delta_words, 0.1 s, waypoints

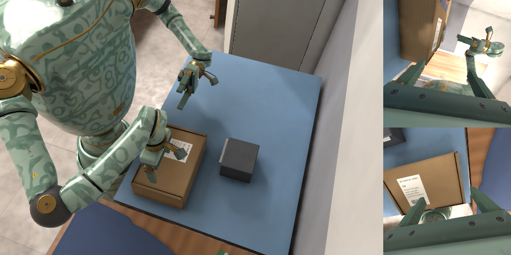R -93 879 469, 3 100 -2, -32 0 -95, 97. L -38 916 753, -38 6 -92, 1 -100 -7, 94. Base. Camera 1063, 0 83 56, 100 0 0

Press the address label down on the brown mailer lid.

R left 35 up 12 near 42 tipnear 1 ccw 2 tipright 2 open 13 L right 14 up 15 away 18 tipaway 2 cw 1 tipright 1 open 16 B500500500
